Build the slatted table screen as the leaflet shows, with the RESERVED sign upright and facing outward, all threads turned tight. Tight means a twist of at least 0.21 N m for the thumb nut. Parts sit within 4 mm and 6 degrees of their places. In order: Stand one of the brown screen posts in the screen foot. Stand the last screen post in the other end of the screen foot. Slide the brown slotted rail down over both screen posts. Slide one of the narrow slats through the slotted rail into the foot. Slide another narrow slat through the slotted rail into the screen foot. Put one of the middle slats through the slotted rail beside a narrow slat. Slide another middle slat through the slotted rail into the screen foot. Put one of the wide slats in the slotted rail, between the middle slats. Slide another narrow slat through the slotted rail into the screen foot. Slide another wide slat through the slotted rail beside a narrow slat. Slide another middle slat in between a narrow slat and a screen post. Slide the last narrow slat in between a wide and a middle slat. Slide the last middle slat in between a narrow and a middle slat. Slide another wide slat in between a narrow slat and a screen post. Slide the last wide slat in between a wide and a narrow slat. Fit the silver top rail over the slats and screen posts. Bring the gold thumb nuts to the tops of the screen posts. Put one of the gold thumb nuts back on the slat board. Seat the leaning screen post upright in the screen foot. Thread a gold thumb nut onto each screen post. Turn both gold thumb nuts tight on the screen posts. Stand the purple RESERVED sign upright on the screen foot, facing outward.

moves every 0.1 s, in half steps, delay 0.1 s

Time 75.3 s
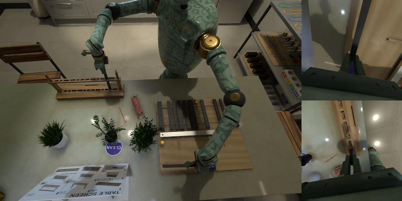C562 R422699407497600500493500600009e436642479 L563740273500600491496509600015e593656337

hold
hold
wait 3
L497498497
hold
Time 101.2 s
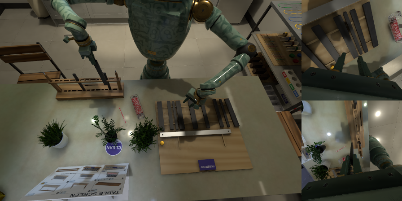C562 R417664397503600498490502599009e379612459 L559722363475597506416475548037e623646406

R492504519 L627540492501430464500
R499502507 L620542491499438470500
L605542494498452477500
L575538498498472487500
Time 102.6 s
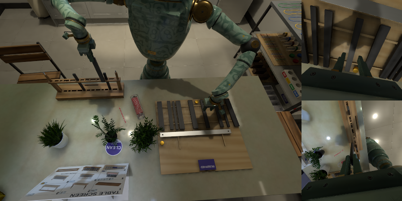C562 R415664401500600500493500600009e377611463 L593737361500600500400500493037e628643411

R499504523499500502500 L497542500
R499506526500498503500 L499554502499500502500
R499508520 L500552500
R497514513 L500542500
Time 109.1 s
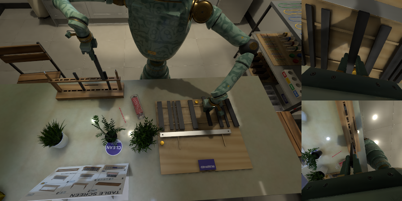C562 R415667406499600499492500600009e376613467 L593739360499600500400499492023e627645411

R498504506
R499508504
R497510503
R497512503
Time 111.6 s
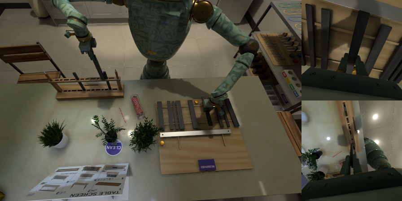C562 R414667407499600499492501600009e375613469 L593739360499600500400499492023e627645411

R504498501
R503502500
R502508501
R502510501
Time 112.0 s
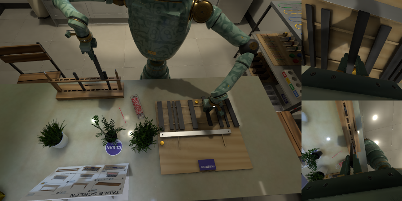C562 R414667406498600499492501600009e375613468 L593739360499600500400499492023e627645411

R500512503
hold
hold
R500512503
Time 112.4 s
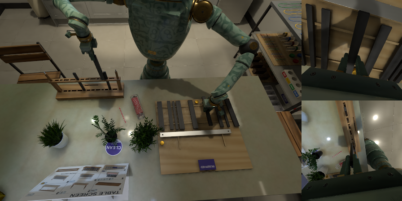C562 R414667406498600499492501600009e375613468 L593739360499600500400499492023e627645411

R500510503
R500506503
R500502503
R500498503
R500498500
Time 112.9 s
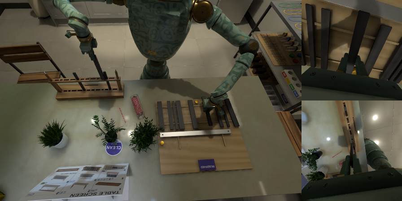C562 R414667406498600499492501600009e375613468 L593739360499600500400499492023e627645411

hold
R500500500
R502504501
R502508501
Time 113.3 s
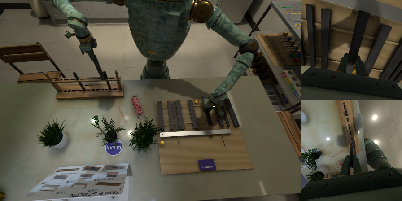C562 R414667406499600500492500600009e376613467 L593739360499600500400499492023e627645411

R502510501
R499512502
R499512502
hold
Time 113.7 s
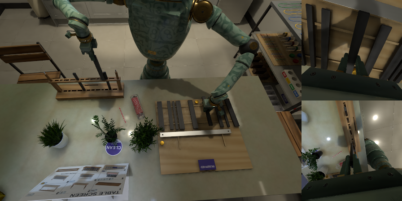C562 R414667406498600499492501600009e376613467 L593739360499600500400499492023e627645411

hold
R500508503
R500504503
R500500503
R502498504
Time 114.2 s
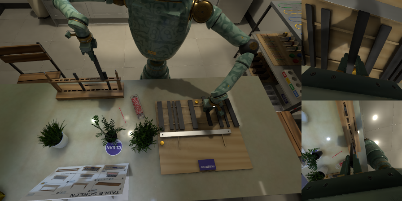C562 R414667406498600500492500600009e376613467 L593739360499600500400499492023e627645411

R503498503
hold
R503502503
R502508501
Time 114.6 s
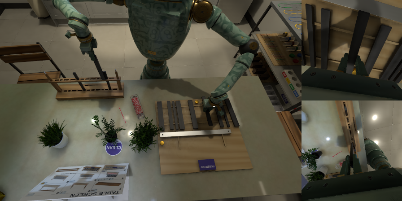C562 R415667406498600500492500600009e376613467 L593739360499600500400499492023e627645411

R502510501
R500512503
hold
hold
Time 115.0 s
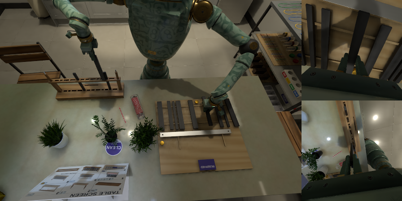C562 R415667406498600499492501600009e376613467 L593739360499600500400499492023e627645411

hold
R499508502
R499504502
R497500503
R496498505
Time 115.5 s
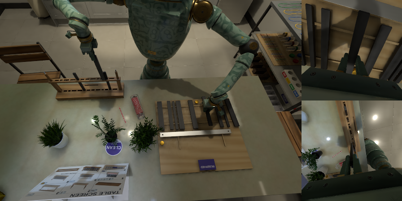C562 R415667406498600500492500600009e376613467 L593739360499600500400499492023e627645411

R496498505
R495498503
R495502503
R497508503
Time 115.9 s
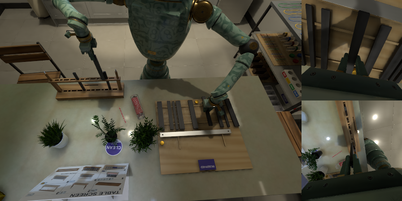C562 R414667406499600499492501600009e375613468 L593739360499600500400499492023e627645411

R500510503
R499512502
hold
R497512503
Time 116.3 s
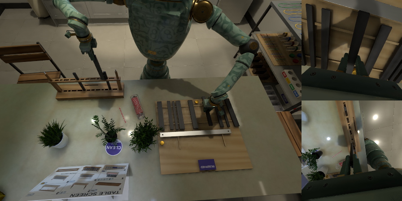C562 R414667406499600499492501600009e375613468 L593739360499600500400499492023e627645411

hold
hold
R497508503
R497504503
R500500503
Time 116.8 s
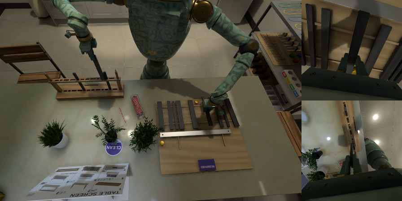C562 R414667406499600499492501600009e375613468 L593739360499600500400499492023e627645411

R503498503
R505498504
R505498504
R503502503
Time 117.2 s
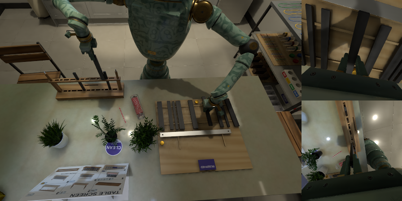C562 R414667406498600499492501600009e375613468 L593739360499600500400499492023e627645411

R503508503
R502510501
R500512503
hold
